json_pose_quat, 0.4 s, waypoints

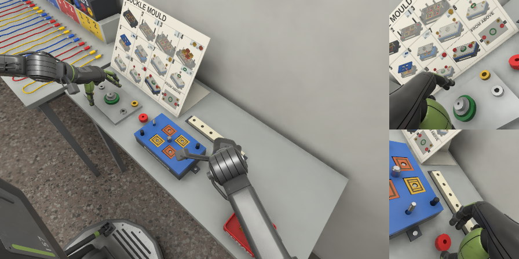R 503 -129 54, 0 0 -100, 87 50 0, 48, tips 15 15 124, 24 78 125, 6 78 125, -10 40 66, -22 39 59. L 439 344 61, 14 1 -99, -99 1 -14, 96, tips 15 12 123, 24 -105 124, 6 -106 126, -10 -40 66, -21 -39 59. Base. Camera 219 -259 649, 45 36 -82, 67 -74 4
{"right": {"position": [0.503, -0.129, 0.054], "rotation": [0.000, -0.501, -0.865, -0.001], "gripper": 0.048, "thumb": [0.015, 0.015, 0.124], "index": [0.024, 0.078, 0.125], "middle": [0.006, 0.078, 0.125], "ring": [-0.010, 0.040, 0.066], "little": [-0.022, 0.039, 0.059]}, "left": {"position": [0.439, 0.344, 0.061], "rotation": [0.050, -0.702, 0.709, -0.046], "gripper": 0.096, "thumb": [0.015, 0.012, 0.123], "index": [0.024, -0.105, 0.124], "middle": [0.006, -0.106, 0.126], "ring": [-0.010, -0.040, 0.066], "little": [-0.021, -0.039, 0.059]}, "base": [0.000, 0.000, 0.000]}

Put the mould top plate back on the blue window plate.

{"right": {"middle": [0.006, 0.079, 0.125], "little": [-0.021, 0.039, 0.059]}, "left": {"position": [0.439, 0.345, 0.026], "rotation": [0.049, -0.696, 0.715, -0.046], "thumb": [0.015, 0.012, 0.124], "index": [0.024, -0.106, 0.124]}}
